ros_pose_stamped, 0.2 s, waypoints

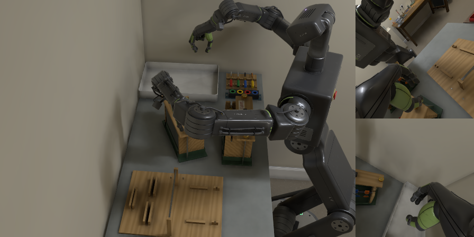R 509 -166 322, 0 0 -100, 98 18 0, 33, tips 15 23 124, 24 70 125, 6 71 125, -10 40 66, -21 39 60. L 412 222 212, 0 0 -100, 100 6 0, 31, tips 15 -24 124, 24 -70 125, 6 -69 125, -10 -40 64, -21 -39 58. Base. Camera -61 1376 1390, 30 -68 -67, -92 -40 -1
right_pose: {position: {x: 0.5088, y: -0.1656, z: 0.3224}, orientation: {x: -0.638, y: -0.770, z: 0.002, w: 0.000}}
right_gripper: {position: 0.0330}
right_thumb: {thumb_x: 0.0150, thumb_y: 0.0228, thumb_z: 0.1245}
right_index: {index_x: 0.0238, index_y: 0.0704, index_z: 0.1254}
right_middle: {middle_x: 0.0064, middle_y: 0.0712, middle_z: 0.1254}
right_ring: {ring_x: -0.0097, ring_y: 0.0398, ring_z: 0.0664}
right_little: {little_x: -0.0213, little_y: 0.0390, little_z: 0.0598}
left_pose: {position: {x: 0.4117, y: 0.2215, z: 0.2124}, orientation: {x: -0.685, y: -0.728, z: -0.002, w: 0.001}}
left_gripper: {position: 0.0305}
left_thumb: {thumb_x: 0.0153, thumb_y: -0.0238, thumb_z: 0.1244}
left_index: {index_x: 0.0239, index_y: -0.0697, index_z: 0.1255}
left_middle: {middle_x: 0.0059, middle_y: -0.0688, middle_z: 0.1249}
left_ring: {ring_x: -0.0096, ring_y: -0.0396, ring_z: 0.0636}
left_little: {little_x: -0.0212, little_y: -0.0389, little_z: 0.0579}
base: {forward: 0.0000, left: 0.0000, turn_left: 0.000}

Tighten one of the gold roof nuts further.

right_pose: {position: {x: 0.5171, y: -0.1465, z: 0.3125}, orientation: {x: -0.621, y: -0.784, z: 0.001, w: 0.000}}
right_gripper: {position: 0.0287}
right_thumb: {thumb_x: 0.0155, thumb_y: 0.0280, thumb_z: 0.1235}
right_index: {index_x: 0.0233, index_y: 0.0666, index_z: 0.1249}
right_middle: {middle_x: 0.0065, middle_y: 0.0666, middle_z: 0.1244}
right_ring: {ring_x: -0.0097, ring_y: 0.0404, ring_z: 0.0654}
right_little: {little_x: -0.0208, little_y: 0.0393, little_z: 0.0593}
left_pose: {position: {x: 0.4047, y: 0.2398, z: 0.2185}, orientation: {x: -0.622, y: -0.783, z: -0.001, w: 0.001}}
left_thumb: {thumb_x: 0.0151, thumb_y: -0.0239, thumb_z: 0.1244}
left_index: {index_x: 0.0234, index_y: -0.0697, index_z: 0.1255}
left_middle: {middle_x: 0.0058, middle_y: -0.0689, middle_z: 0.1249}
left_ring: {ring_x: -0.0097, ring_y: -0.0401, ring_z: 0.0654}
left_little: {little_x: -0.0208, little_y: -0.0389, little_z: 0.0584}
base: {forward: 0.0002, left: 0.0001, turn_left: 0.000}
